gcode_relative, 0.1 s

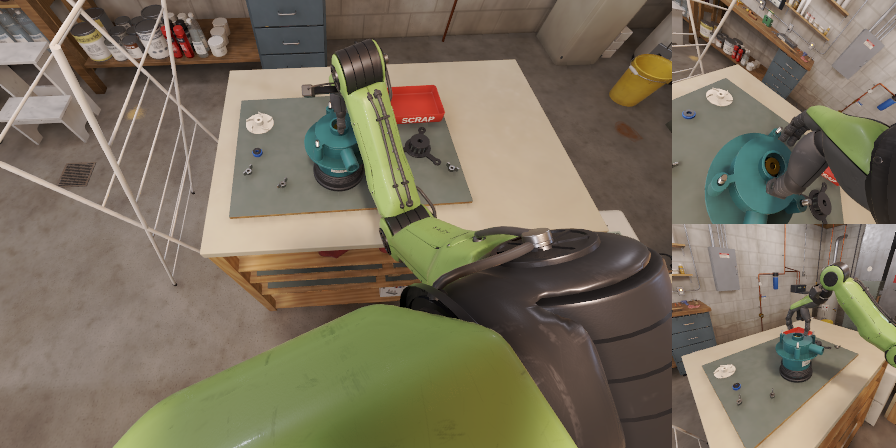R 586 -244 218, 4 -1 -100, 95 -31 4, 63, tips 15 8 124, 23 85 126, 7 86 125, -10 40 66. Base. Head -24 63. Camera 108 -26 695, 41 -18 -89, -40 -92 0

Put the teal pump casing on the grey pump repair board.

G91 G1 X-0.1 Y-0.3 Z-6.4 A0.0 B0.0 C0.0 S53.6
M100 (index) 0.0 -1.0 0.0
